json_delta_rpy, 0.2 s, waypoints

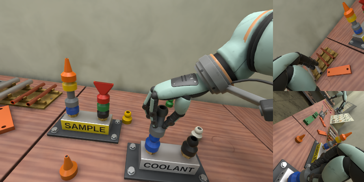R 486 -153 137, 11 1 -99, 48 87 7, 8, tips 14 26 105, 20 44 106, 3 49 105. L 598 282 204, 0 0 -100, -91 42 0, 81, tips 13 10 103, 18 -89 104, 3 -90 105. Base. Camera 316 -29 303, 83 -32 -46, -29 -95 14

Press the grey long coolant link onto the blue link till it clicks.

{"right": {"position": {"x": 0.2, "y": 0.4, "z": 0.5}, "grip": 0.00, "thumb": {"thumb_x": 1.9, "thumb_y": 17.1, "thumb_z": -5.5}, "index": {"index_x": -2.3, "index_y": -10.6, "index_z": -4.5}, "middle": {"middle_x": 0.4, "middle_y": -7.5, "middle_z": -3.6}}, "left": {"position": {"x": 0.1, "y": 0.1, "z": -0.1}}, "base": {"forward": 0.1, "left": -0.2, "turn_left": 0.0}}
